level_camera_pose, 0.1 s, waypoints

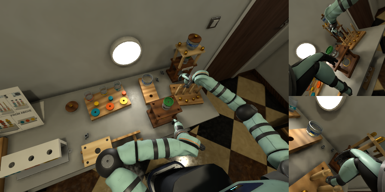R 328 776 561, 1 100 0, -36 0 93, 48, tips 13 9 104, 20 69 105, 5 70 105. L 212 692 185, 0 100 0, 2 0 -100, 77, tips 13 6 105, 20 -84 105, 5 -85 105. Base. Camera 965, 6 87 49, 100 -7 0
R582694390501600500464500593048t500500500i500500500m500500500 L553673296500600500502500400077t500500500i500500500m500500500 B500500500

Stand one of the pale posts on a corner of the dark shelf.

R582701390500600500464500593037t500506500i500495500m500495500 Lt500499500i500501500m500501500
